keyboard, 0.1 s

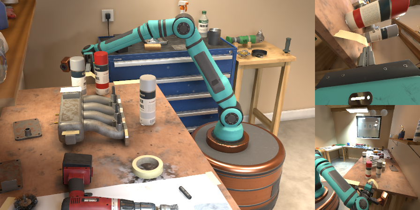R -347 666 1753, 9 10 -99, -5 -99 -11, 0. Base. Camera 1614, 1 44 90, 100 -2 0

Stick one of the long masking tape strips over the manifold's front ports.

> r9 i2 l1
